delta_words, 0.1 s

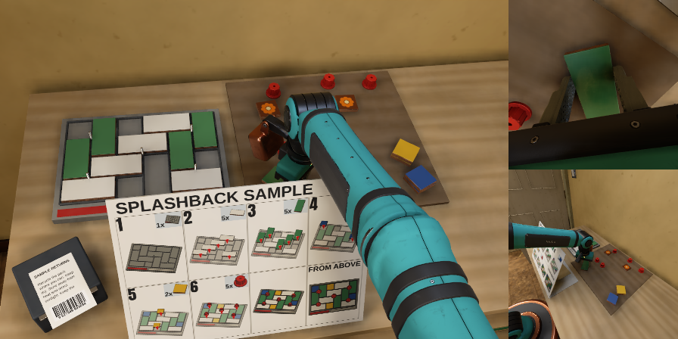R 142 856 583, 0 100 0, -62 0 -79, 49. Base. Camera 884, 5 81 59, 100 -6 0

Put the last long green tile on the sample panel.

R up 20 close 9 B500500500
